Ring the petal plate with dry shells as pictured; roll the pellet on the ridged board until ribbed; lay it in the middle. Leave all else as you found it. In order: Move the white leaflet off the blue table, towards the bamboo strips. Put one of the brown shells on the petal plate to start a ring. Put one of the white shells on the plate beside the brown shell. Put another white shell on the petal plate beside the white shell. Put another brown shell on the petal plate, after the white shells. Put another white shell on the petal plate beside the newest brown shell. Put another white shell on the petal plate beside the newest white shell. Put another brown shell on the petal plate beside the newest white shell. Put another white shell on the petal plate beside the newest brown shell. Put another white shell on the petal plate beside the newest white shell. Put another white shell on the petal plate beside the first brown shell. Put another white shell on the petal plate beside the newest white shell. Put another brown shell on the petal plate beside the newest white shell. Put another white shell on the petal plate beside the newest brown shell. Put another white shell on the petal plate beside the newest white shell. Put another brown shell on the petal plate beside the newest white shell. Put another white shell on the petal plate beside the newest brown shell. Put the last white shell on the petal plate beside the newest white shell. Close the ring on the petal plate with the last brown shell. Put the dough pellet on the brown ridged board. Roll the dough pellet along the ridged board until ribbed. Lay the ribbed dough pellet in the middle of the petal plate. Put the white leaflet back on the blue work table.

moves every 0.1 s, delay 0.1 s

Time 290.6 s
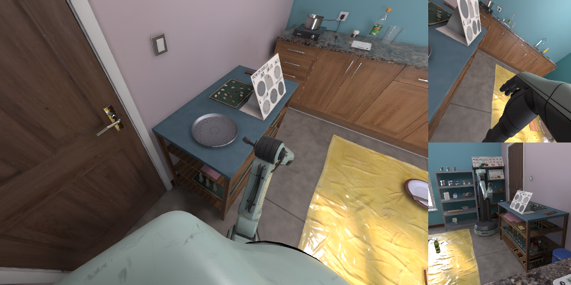C550 R561653345500600500581500558115t519487648i527625649m505626650r484626645e522662273

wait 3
Re498497496
R500501500e497494493
Re497493491
Re497493491
Re496491490
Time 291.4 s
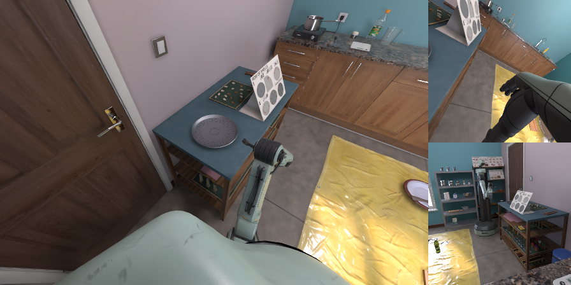C550 R561656345500600500581500558115t519487648i527625649m505626650r484626645e520662270

Re496489488
Re495488487
Re495487486
Re495485486
Re495484486
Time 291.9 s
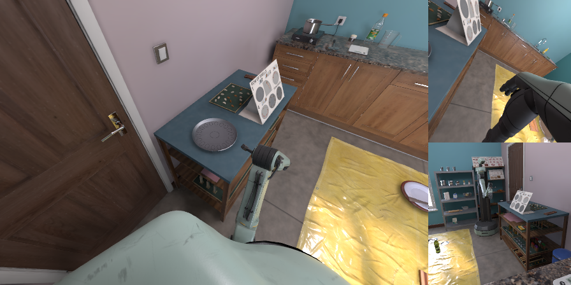C550 R561665345500600500581500558115t519487648i527625649m505626650r484626645e518664263

Re495484486
Re495483486
Re495482487
Re495482487
Re496482488
